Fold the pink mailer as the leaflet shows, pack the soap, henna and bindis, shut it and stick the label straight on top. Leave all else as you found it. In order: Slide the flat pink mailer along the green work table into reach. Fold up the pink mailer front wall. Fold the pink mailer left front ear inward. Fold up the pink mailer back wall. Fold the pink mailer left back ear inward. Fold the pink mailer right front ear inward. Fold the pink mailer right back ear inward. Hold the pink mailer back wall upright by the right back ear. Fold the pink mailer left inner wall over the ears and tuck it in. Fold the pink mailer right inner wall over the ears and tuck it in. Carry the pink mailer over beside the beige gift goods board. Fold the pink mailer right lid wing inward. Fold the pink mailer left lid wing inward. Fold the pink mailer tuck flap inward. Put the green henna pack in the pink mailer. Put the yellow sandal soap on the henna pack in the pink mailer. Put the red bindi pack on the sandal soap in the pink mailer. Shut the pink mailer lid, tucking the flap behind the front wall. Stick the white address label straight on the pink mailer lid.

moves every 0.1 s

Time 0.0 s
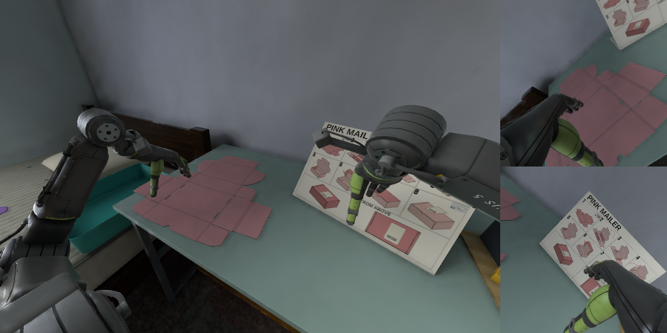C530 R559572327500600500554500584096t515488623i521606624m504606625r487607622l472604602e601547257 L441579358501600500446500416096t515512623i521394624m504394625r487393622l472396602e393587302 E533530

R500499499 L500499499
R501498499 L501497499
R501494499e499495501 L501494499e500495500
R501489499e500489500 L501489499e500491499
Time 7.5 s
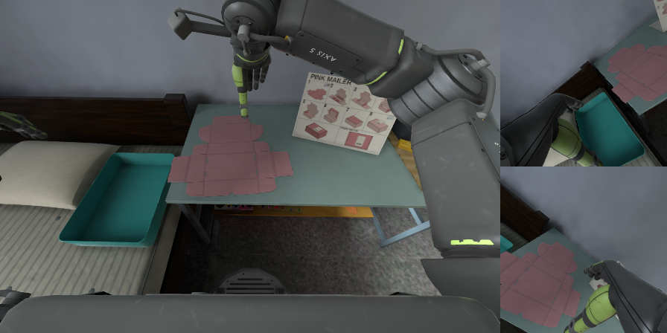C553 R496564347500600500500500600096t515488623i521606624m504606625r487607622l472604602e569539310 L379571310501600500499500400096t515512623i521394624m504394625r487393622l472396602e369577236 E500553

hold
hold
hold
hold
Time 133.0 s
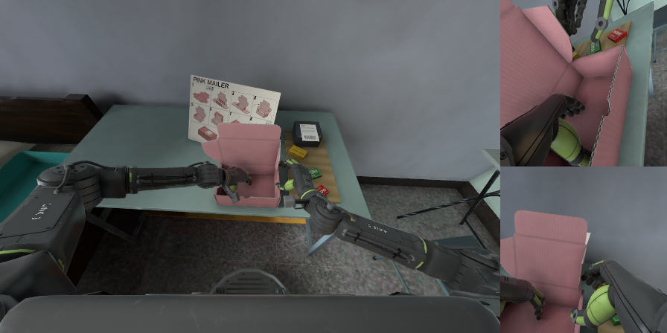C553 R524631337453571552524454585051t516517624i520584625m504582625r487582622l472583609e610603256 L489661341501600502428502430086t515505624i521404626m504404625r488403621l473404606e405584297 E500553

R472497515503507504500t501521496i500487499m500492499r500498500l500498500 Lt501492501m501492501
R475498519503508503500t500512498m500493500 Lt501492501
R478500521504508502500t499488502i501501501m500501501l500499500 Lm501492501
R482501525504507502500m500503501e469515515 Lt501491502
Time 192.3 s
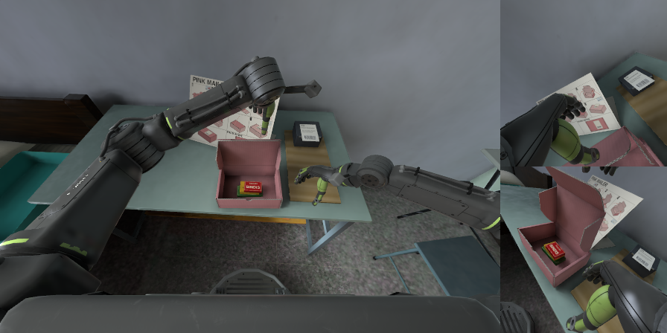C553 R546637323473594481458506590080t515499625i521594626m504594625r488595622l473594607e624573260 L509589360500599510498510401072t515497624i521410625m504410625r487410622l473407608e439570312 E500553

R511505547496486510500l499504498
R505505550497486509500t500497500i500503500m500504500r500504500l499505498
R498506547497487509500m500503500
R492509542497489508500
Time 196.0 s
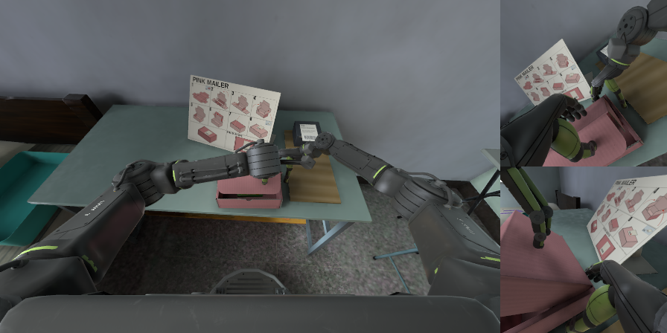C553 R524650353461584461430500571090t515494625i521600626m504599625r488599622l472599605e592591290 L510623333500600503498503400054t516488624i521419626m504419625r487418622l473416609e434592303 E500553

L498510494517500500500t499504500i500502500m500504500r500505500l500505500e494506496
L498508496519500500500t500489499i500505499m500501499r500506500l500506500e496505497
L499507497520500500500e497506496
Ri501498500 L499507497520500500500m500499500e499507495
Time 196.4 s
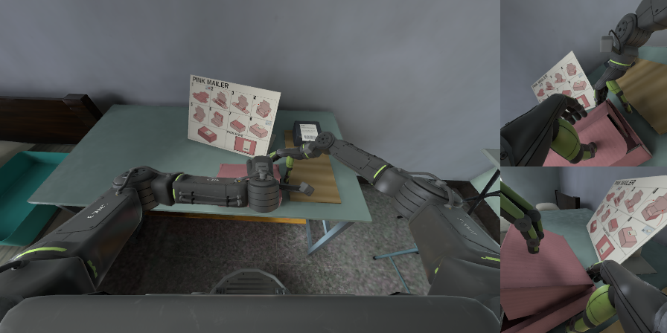C553 R525650353461584461430500571091t515494625i520603625m504599625r488599622l472599605e593591290 L510626332500596529498529404049t515486624i521424625m504420625r487424622l473422609e433594301 E500553

Ri501496500 L499507498520500499500e499507495
Ri502495501 L499507499520500499500e501507496
Ri502494501 L498506499520500500500
Ri502493502 L499508497520500500500e502514490
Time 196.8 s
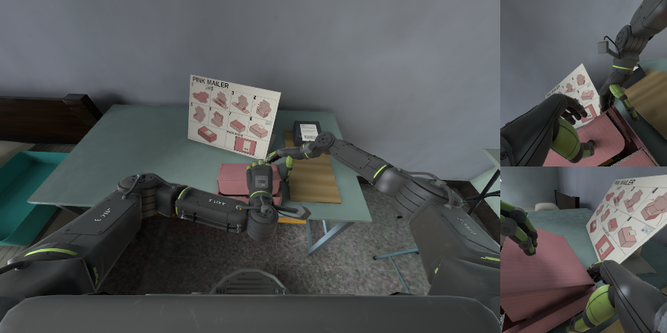C553 R525650353461584462430500572092t515494625i520603624m504599625r488599622l472599605e593591290 L510628331501584555498555416046t515483624i521424625m504420625r487424622l473423609e433597299 E500553

Ri503492502 L499511496519500499500e502520484
L499516493517500499500e501524481
Ri503491502 L499519491514500500500e501524480
Ri503491502 L499513493e501515486
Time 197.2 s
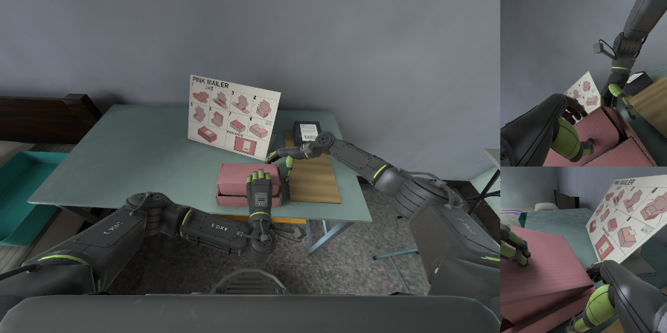C553 R525650353461584462430500572090t515494625i521600625m504599625r488599622l472599605e593591290 L510635328501571571498571429044t515480623i521424625m504420625r487424622l473423609e434607291 E500553

Ri503491502 L499504498
Lt500495500i500503500m500503500r500503500l500503500
hold
hold
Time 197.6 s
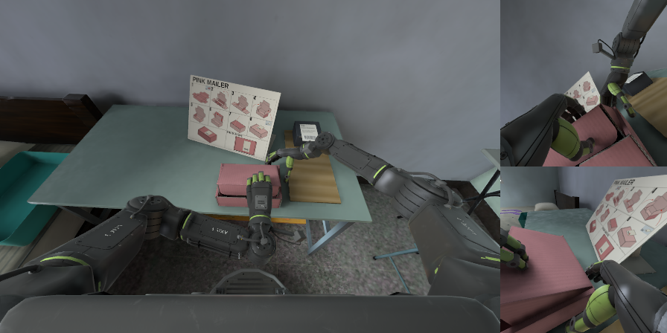C553 R525650353461584462430500572089t515494625i521598625m504599625r488599622l472599605e593591290 L510636328502570571498571430041t515479624i521425625m504423625r487426622l473425609e434608290 E500553

Ri502495501 Lt501496500
hold
L498501500496500500500e496504495
Ri502496501 L497502500492500500500e493507491
L496502499491500500500t501494499i500504500m500502500l500502500
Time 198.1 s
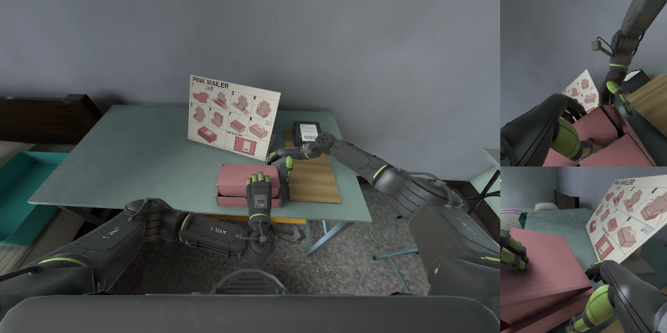C553 R525650353461584462430500572089t515494625i521598625m504599625r488599622l472599605e592591290 L510636327502573568498568427041t515480624i521425625m504423625r487426622l473426609e433610288 E500553

Ri501496501 L495501500493501500500t500495499i500503500
L495500500494501500500t500498500i500501500m500501500r500501500l500501500
Ri501497501 L495499500494501500500t500501500i500499500m500498500r500499500l500498500
L495500499494501500500t500502500i500497500m500496500r500496500l500495500
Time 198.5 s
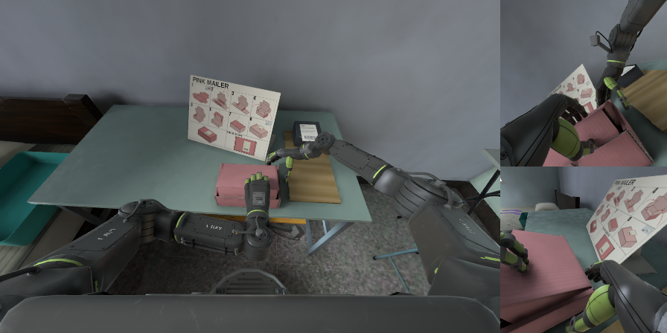C553 R525650353461584461430500571089t515494625i522598626m504599625r488599622l472599605e592591290 L509637327502580560497560420042t515481624i522425625m504424625r487426622l472427609e430610287 E500553

L495501499494501500500t500499500i500499500m500499500r500499500l500498500
Ri500498501 L496502497493500500500t500502500i500498500m500498500r500498500l500497500
L498504496493500501500t500507500i500495500m500494500r500492500l500492500
Ri500499500 L499505495493500501500t500510500i499490500m500489500r500489500l500488500
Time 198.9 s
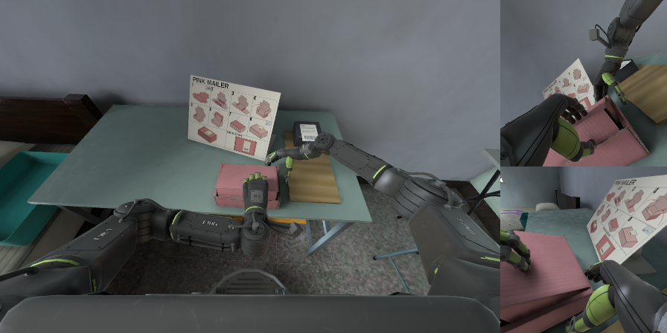C553 R524650353461584461430500571089t515494625i522597627m504599625r488599622l472599605e593591290 L507639325502586550496550414050t515484624i522420625m504419625r487422622l472421609e428610287 E500553

L499506494494500500500t500506500i499493500m500492500l500493500
Ri500500499 L499509495494500500500t500506500i499492500m500492500r500494500l500495499
L499511496495500500500m500495500r500498500
Ri499501500 L499514497496500500500l500497500
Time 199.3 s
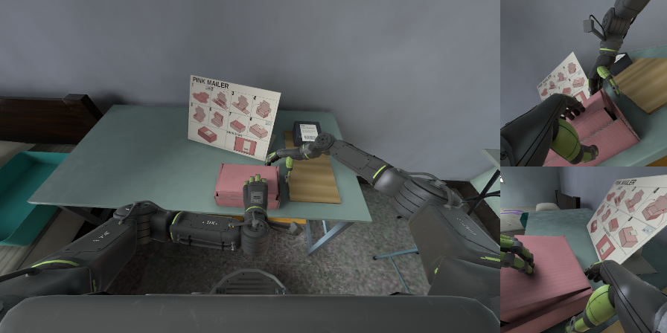C553 R525650353461584461430500571089t515494625i522597626m504599625r488599622l472599605e593591290 L507642323502590543496543410070t515493624i521408625m504408625r487412622l472411609e428611286 E500553

L499515497497500500500
L499510498i500501500m501501500
Ri500501500 Li500502500m501502500e500499503
Li500503500m501503500
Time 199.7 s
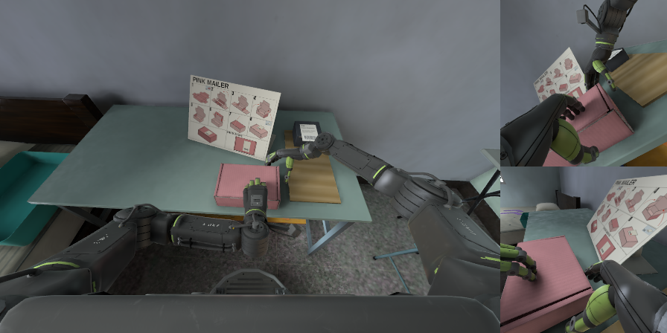C553 R525650353461584461430500571089t515494625i521598626m504599625r488599622l472599605e593591290 L507647323502591541496541409072t515494624i521408625m504406625r487412622l472410609e428612285 E500553

Li500503500m500504500
Li500504500m500505500
L500501498m500506500
L500502498i500504501m500506501
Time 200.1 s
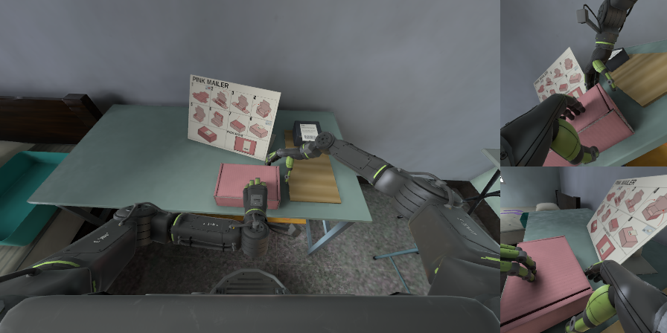C553 R525650353461584461430500571090t515494625i521600626m504599625r488599622l472599605e593591290 L507647322502591541496541409069t515494624i521411625m504409625r487412622l472410609e428611285 E500553

Lm500506501
L499501499
L499502499i500502500m500504500
Li500500499m500504500
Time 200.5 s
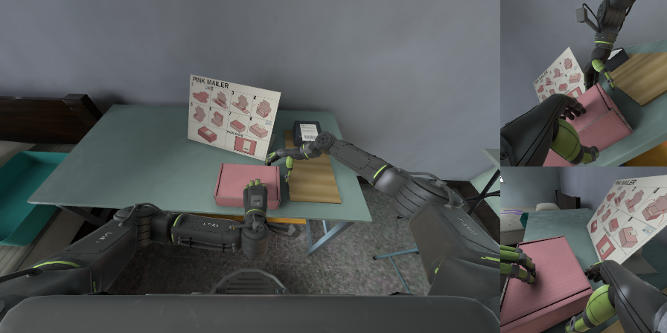C553 R525650353461584461430500571090t515494625i521600626m504599625r488599622l472599605e593591290 L507647323502591541496541409067t515494624i521413626m504411626r487412622l472410609e428611285 E500553

hold
Li500499500
Lm500504500
hold
R500497499501500499500 L498500500498501501500t500497500i500504500m500507500r500504500l500503500
R506491501504504494500 L489492507493504503500m500506500
R512483503508508490500i500501500r500499500 L480483515487507505500t500495500i500505500m500505500r500504500l500504500
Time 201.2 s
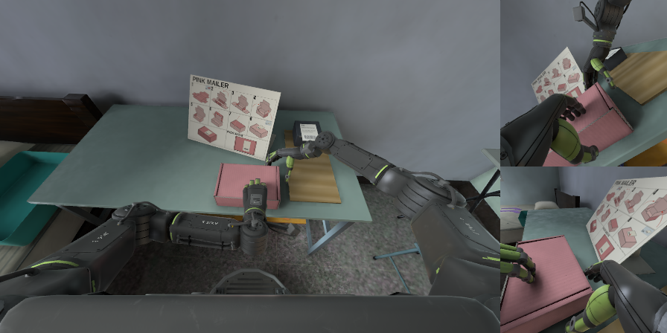C553 R526649353463586464431501573090t515494625i521600626m504599625r488599622l472599605e595589289 L506646324501593538492537408063t515492624i521415625m504414625r487415622l472413609e426610286 E500553

R514480504510509488500t500505501i500498500m500498500 L476477519486510505500t500496500i500504500m500505500r500504500l500503500
R514480503510510488500t500503500i500496500m500497500r500497500l500498501 L476476518487512505500t500491500i500504500m500502500r500506500l500505500e469467516
R515481503508511488500t500503500i500499500m500499500 L477479517488513505500t500496500i500504500m500505500r500504500l500504500e470466513
R515483503507512488500t500501499i500498499m500496500r500496500l500496502 L479482516490515504500t500492500i500505500m500503500r500505500l500505500e471467509
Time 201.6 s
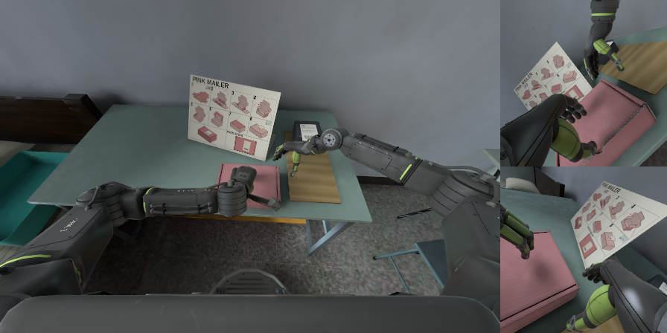C553 R533641355476595481443502582084t515498625i521597626m504597625r488597622l472598606e605579286 L496638331498598519474518405051t515485624i521420625m504419626r487420622l472418609e413597293 E500553

R515485503506512489500t500503499i500497499r500497500 L481485514492516503500t500492499i500505499m500504499
R515486503505512489500t500503500i500496500m500495500r500495500l500496502 L481487513494517502500t500497500i500505500m500505500r500504500l500504500
R515487503505512490500m500499500l500497501 L482489512495518502500t500498500i500502500m500502500
R514488503505512491500t500506500i500496500m500498500r500494500l500495502 L484491511496518501500t501488498i500507499m500504499r500504500l500504500
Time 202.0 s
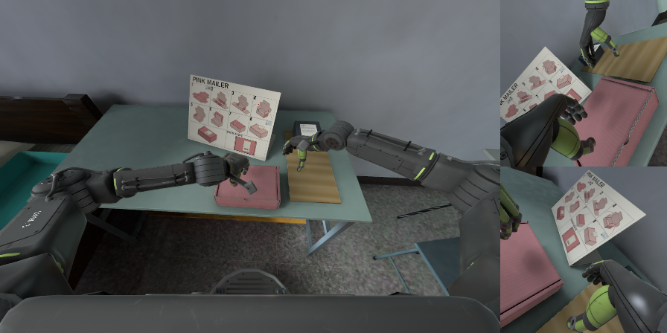C553 R540636357489599492459502591077t515501625i521594626m504593625r488592622l472593608e609574285 L488632337497600509450507414040t515480624i521426625m504424625r488425622l472423609e402585293 E500553

R514489505505511492500t500504500i500496500m500495500l500497501 L485491510497518501500t500498500i500501500m500501500
R514490506506511493500t500504500i500496500r500495500l500495501 L484492510497518501500t501488497i500507499m500505499r500504500l500504500
R514492507508510494500t500504500i500495500m500495500r500496500e502497499 L485493510497518500500t499504501i500501501m500503501
R514493507509509496500t500504500i500495500m500495500r500495500l500498500 L485493510497518500500t499502501i500503500m500504500r500503500l500503500
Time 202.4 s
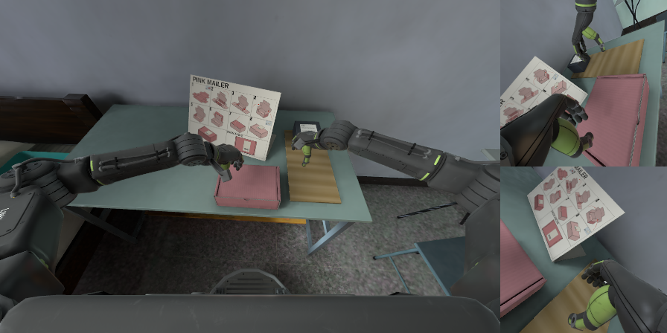C553 R547632361499600503475497597067t515506625i521588625m504588625r488586622l473585610e610572284 L482629341498600505429503430026t516470623i521431625m504428625r488429622l472427609e395577292 E500553

R514493508510509497500t500504500i500495500m500495500r500496500l499501499 L485493509498518500500i500501501m500504501
R515495509512509498500t500504500i500495500m500495500r500495500l499497499 L486493509498518500500t500495499i500503499m500501499r500504500l500503500
R515496511514508499500t500504500i500495500m500495500r500496500l499498498 L486493509498519500500t500498500i500502500m500504500
R515497512514507500500t500504500i500495500m500495500r500495500l499496498 L486493509498519501500t501491498i500505499m500503499r500504500l500504500
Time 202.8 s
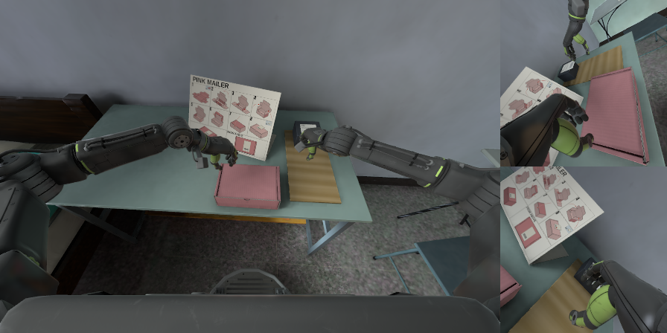C553 R554630366503598520487480597055t515511624i521582625m504581625r488580622l473580610e612574281 L476626346499600502413500452024t515471623i521433625m504431625r488433622l472430609e392571292 E500553

R515497513515506501500t500504500i500495500m500495500r500496500l500500499 L486493510498519501500t500499501i500502501m500503501
R515498514517506502500t500504500i500495500m500495500r500495500l500495500 L488493508498517500500t500495499i500502500m500501500
R515499514517506502500t500504500i500495500m500495500r499495500 L493495504499511500500t501482494i500509497m500505498
R515499514518506503500t500510500i500495500m500495500r499495500 Lt500497499i500503499m500502499
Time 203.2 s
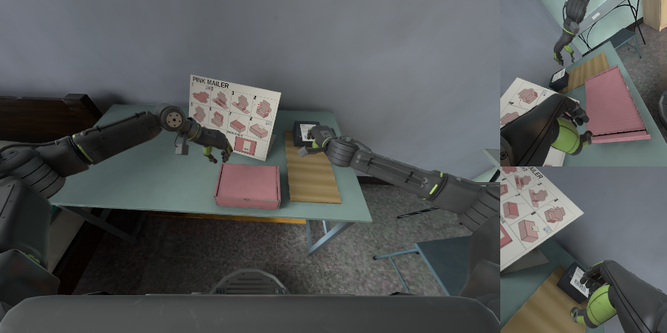C553 R560629373504591542497458591044t515516624i521575625m504575625r488574622l473576609e613580276 L471624349499600500404499473012t516463622i521438624m504435625r488435622l472433609e394570293 E500553

R514498515518506503500t500504500i500495500m500495500r500495500l500496500 L500499499500501500500t501490497i500506498m500504499
R513499513516505502500t500505500i500495500m500496500e494517495 Lt499513504i500494502m500499501
R507499508511503501500t500501500i500499500m500499500e496510498 Lm500499501
Rt500507499i500497500m500499500 Le500496501
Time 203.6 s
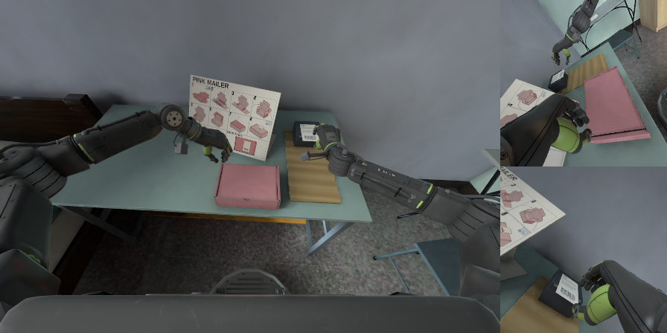C553 R565629379504580559505441580033t515522625i521570625m504570625r488570622l473572609e612587274 L471624350499600500404499474010t516463622i521439624m504437624r488435622l472433609e394570294 E500553

R500499499t500502500i500498500
Rt500506499i500496499m500498500 L499498499
Rt500499500i500501500m500499500
hold
Rm500501500 L500499499
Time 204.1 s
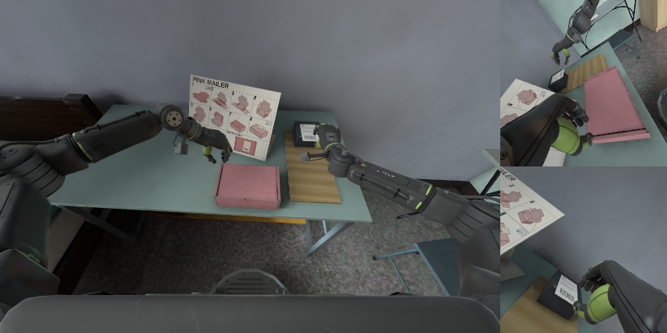C553 R566629379504579561505439579029t515525624i521569625m504569625r488570622l473572609e612587273 L471624350499600500404499474020t515471624i521436625m504436625r488435622l472433609e394569294 E500553

hold
hold
R499507499506500500500 L500499499
R498515499512500499500
R498520499514499499500
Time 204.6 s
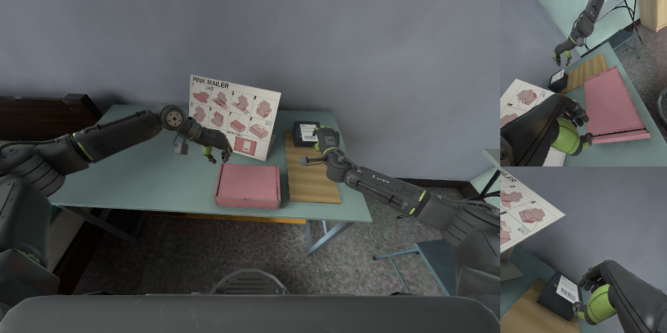C553 R566631380505576565505434575030t515524624i521569625m504570625r488570622l473572609e610592272 L471624350499600500404499474020t515471624i521436625m504436625r488435622l472433609e394569294 E500553

R499519500515499499500
R499519500515500499500
R498518503514500499500
R498514511512500499500
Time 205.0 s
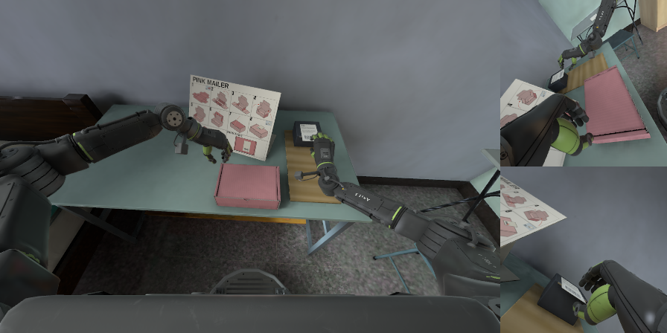C553 R565640381505558581503418558030t515524624i521569625m504570625r488569622l473572609e603602270 L471624350499600500404499473020t515471624i521436625m504436625r488435622l472433609e394569294 E500553

R499510518509500499500i500499500r500499500l500498500
R500504518505499499500t500505499i500497499m500499499
R501500513t500503500i500497500m500497500r500498500l500497500
R501498510t500503500m500499500r500498500
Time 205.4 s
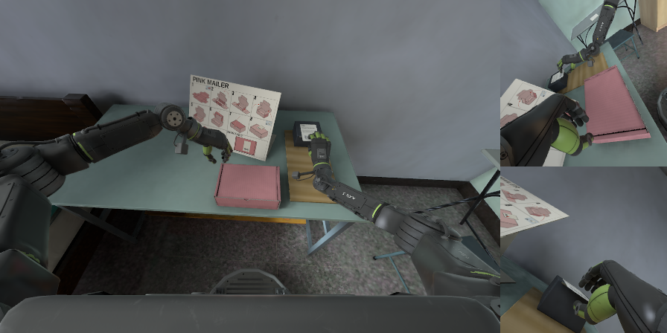C553 R565643388505551586502414551025t515527624i521567625m504568625r488568622l473570609e595605275 L471624350499600500404499474020t515471624i521436625m504436625r488435622l472433609e394569294 E500553

R501498509t500506499i500497500m500498500
R500498505t500500501i500499500m500499500
Rt500504499i500497499m500498499
Rt500497501i500501500m500499500
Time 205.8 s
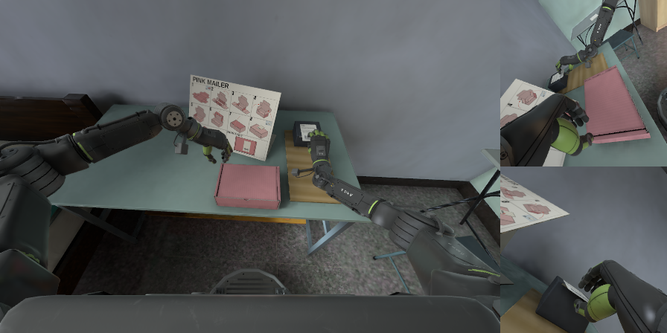C553 R565643391505551586502414551019t515531624i521564625m504566624r488567622l473569609e594605277 L471624350499600500404499473020t515471624i521436625m504436625r488435622l472433609e394569294 E500553

R500499499t500503500i500496500m500496500r500495500l500495500
Ri500497501m500497501
Rt500504500i500496500m500496500r500495500l500495500
Rt500503500i500495500m500496500r500495500l500495500
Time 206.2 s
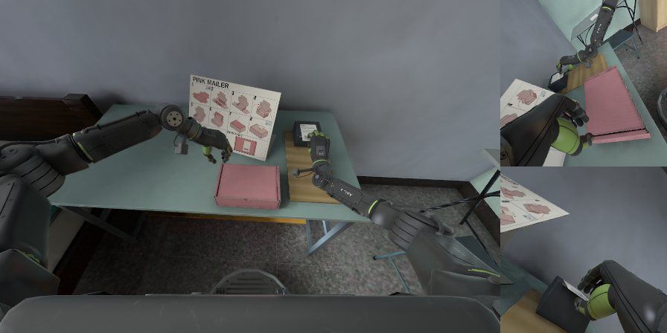C553 R566643391505551586502414551013t515533624i521561625m504562625r488561622l473563609e593605277 L471624350499600500404499473020t515471624i521436625m504436625r488435622l472433609e394569294 E500553

R500498499t500503500i500495500m500495500r500495500l500495500
Rt500503500i500495500m500496500r500495500l500495500
Rt500503500i500495500m500495500r500495500l500495500
Rt500503500i500494500m500495500r500495500l500495500
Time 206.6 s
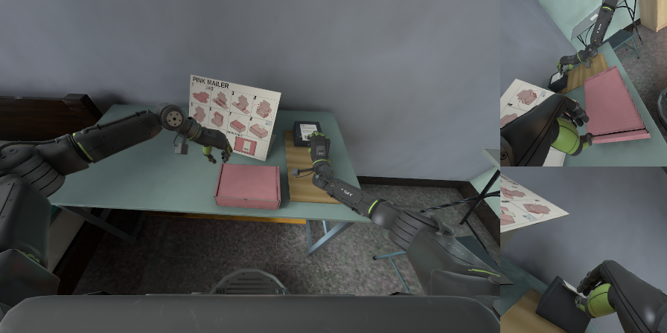C553 R566643391505551586502414551005t515536624i521555626m504557625r488556622l473558609e593605277 L471624350499600500404499473020t515471624i521436625m504436625r488435622l472433609e394569294 E500553

Rt500504500i500495500m500495500r500495500l500495500
Rt500498500m500495500
Rt500503499i500497499m500500499r500495500l500496500
Rt500507498i500495498m500500499
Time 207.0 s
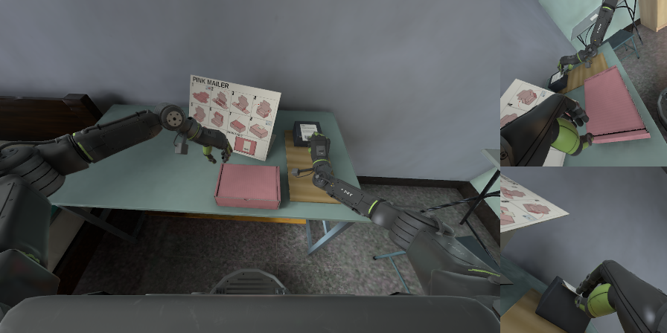C553 R566643391505551586502414551001t515536624i521552626m504553625r488550622l473552610e593605277 L471624350499600500404499473020t515471624i521436625m504436625r488435622l472433609e394569294 E500553

Rt501513496i500494497m500500499
Rr500497499
Ri499493497m500498499l500498500
Rr501496498
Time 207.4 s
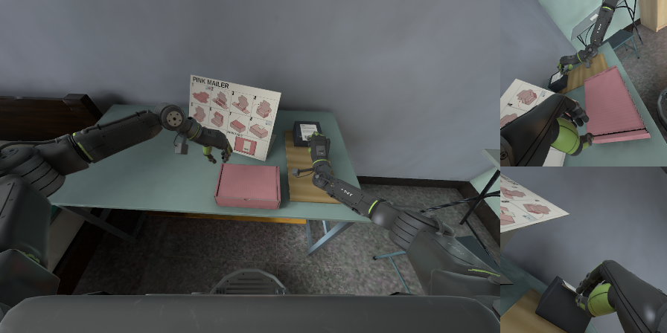C553 R566643391505551586502414551000t515538624i521551625m504552624r487549622l473550610e593605277 L471624350499600500404499473020t515471624i521436625m504436625r488435622l472433609e394569294 E500553

Ri499493498
Rm500499500
hold
R500498499
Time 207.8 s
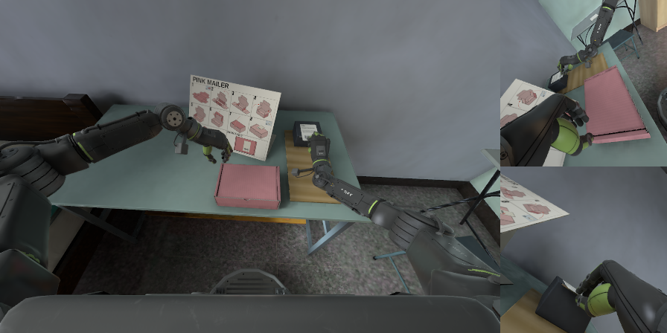C553 R566642391505551586502414551000t515538624i521551626m504552624r488549622l473549609e593605277 L471624350499600500404499473020t515471624i521436625m504436625r488435622l472433609e394569294 E500553

R500491499
R500483500
R500480500
R500479500
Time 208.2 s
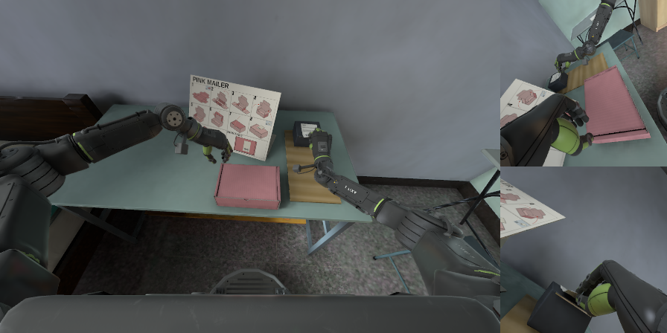C553 R566637392505551586502414551000t515540624i521551626m504551624r488547621l473549609e596603276 L471624349499600500404499474020t515471624i521436625m504436625r488435622l472433609e394569294 E500553

R500479499e508492501
R500478498e508493501
R500479498e508493500
R499480497e507494500
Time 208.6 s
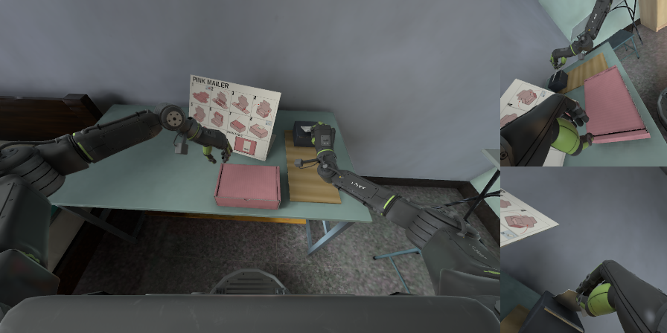C553 R566629391505551586502414551000t515540623i521551626m504552624r488546621l473549609e600600275 L471624350499600500404499473020t515471624i521436625m504436625r488435622l472433609e394569294 E500553

R499479497m500498499r500501500e507493500
R499479497
R500479497
R497481496500501500500
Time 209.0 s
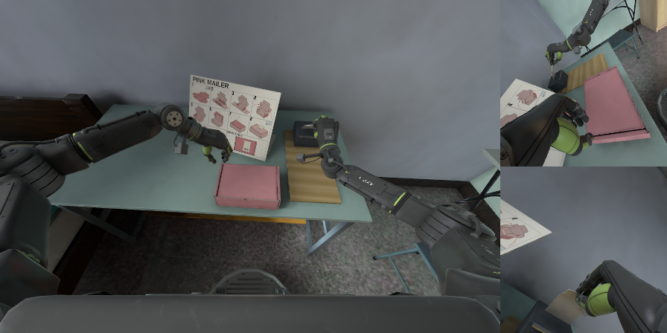C553 R565619390505551586502414551000t515540623i521551626m504552624r488547621l473549609e603597275 L471624350499600500404499473020t515471624i521436625m504436625r488435622l472433609e394569294 E500553

R485487488500505497500
R471493479498509493500
R464498474497511491500e484511507
R464498474497511491500
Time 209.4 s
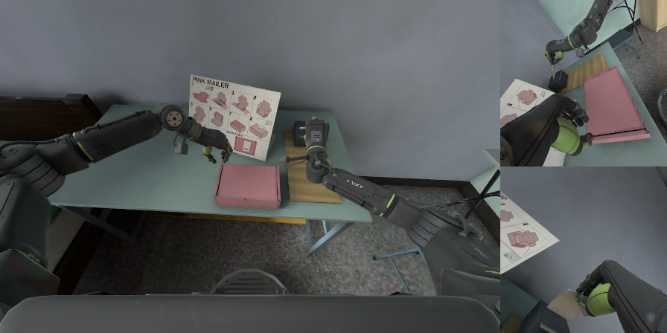C553 R556617383519552583501415553000t515540623i521551626m504552624r488547621l473549609e600599276 L471624350499600500404499473020t515471624i521436625m504436625r488435622l472433609e394569294 E500553

R465498475497510492500
R465498475497509492500
R466498475497508493500
R466498474498506495500e472513506
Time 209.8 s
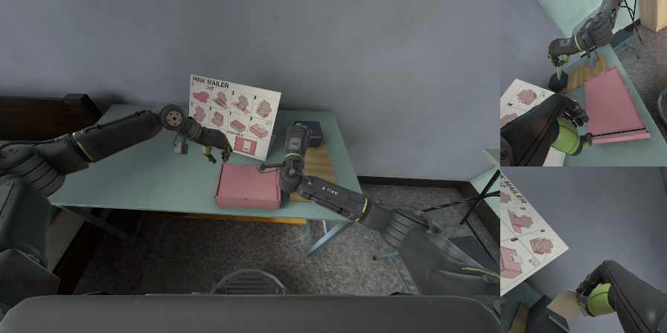C553 R540617371537553576499418557000t515540623i521551626m504552624r488547621l473549609e590606278 L471624350499600500404499473020t515471624i521436625m504436625r488435622l472433609e394569294 E500553

R467498474499504497500e475511504
R468498474500501499500t502508497m501497498r500501500e478510502
R469498474501498502500e483510499
R469498474502495504500
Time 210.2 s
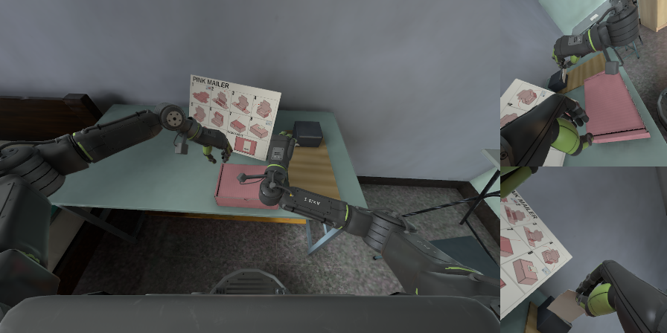C553 R526616360537553577499418557000t516540623i521551626m505551624r488548621l473549609e581611279 L471624350499600500404499473020t515471624i521436625m504436625r488435622l472433609e394569294 E500553

R469498473503493506500
R469498473503492507500
R470498474503491508500
R470498474503490509500e494506494
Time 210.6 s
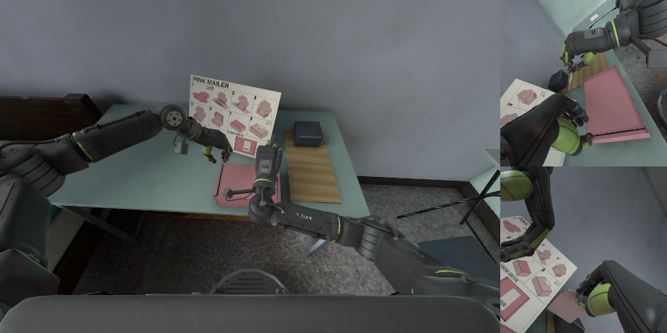C553 R512615350522552583501415553000t516540623i521551626m505551624r488548621l473549609e576615276 L471624350499600500404499473020t515471624i521436625m504436625r488435622l472433609e394569294 E500553

R470498473503489509500e494505495
R473498475503490508500e494505495
R483500484502494505500
hold
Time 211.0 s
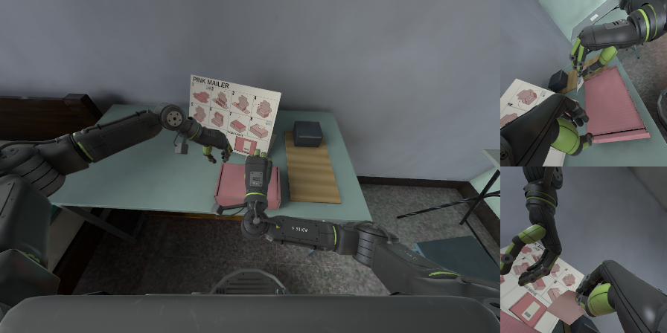C553 R502615342507551586503414550000t516540623i521551626m505551624r488548621l473549609e574618274 L471624350499600500404499473020t515471624i521436625m504436625r488435622l472433609e394569294 E500553

hold
hold
hold
hold
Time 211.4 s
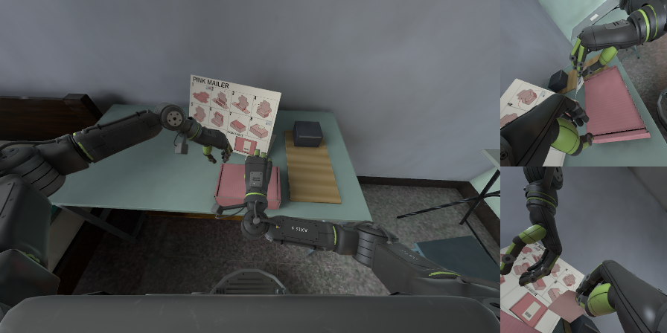C553 R502615342507551586503414550000t516540623i521551626m505551624r488548621l473549609e574618274 L471624350499600500404499473020t515471624i521436625m504436625r488435622l472433609e394569294 E500553

R502499499t502507498i499493497
hold
R502499499
hold
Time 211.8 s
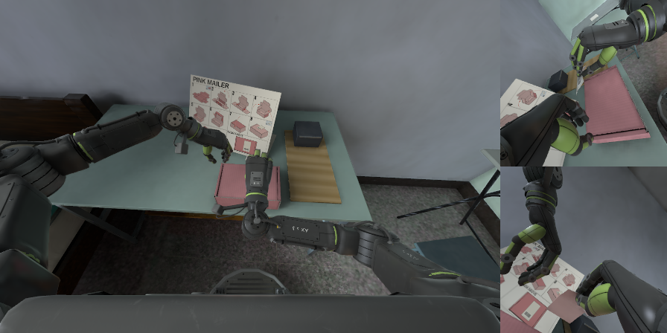C553 R502615342507551586503414550000t516539624i520551625m505551624r488548621l473549609e574617274 L471624350499600500404499474020t515471624i521436625m504436625r488435622l472433609e394569294 E500553

hold
R499505494500499500500
R498512488
R498515485500499501500
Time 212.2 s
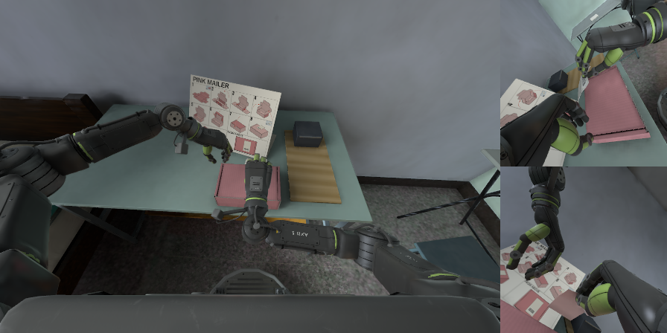C553 R501619339506551586503414551000t516539624i520551625m505551624r488548621l473549609e574618272 L471624350499600500404499473020t515471624i521436625m504436625r488435622l472433609e394569294 E500553

R498514486
R498515489
R499517492
R499517492
